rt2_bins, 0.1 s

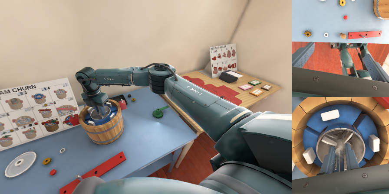R 550 13 155, -1 1 -100, -71 -71 0, 21. L 349 389 287, 4 -32 -95, -8 -95 32, 110. Base. Head -26 39. Camera 106 -37 561, 70 -34 -63, -44 -90 0

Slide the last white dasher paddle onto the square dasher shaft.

0 128 128 128 128 128 128 232 131 122 128 129 128 123 0 128 128 128 128 128
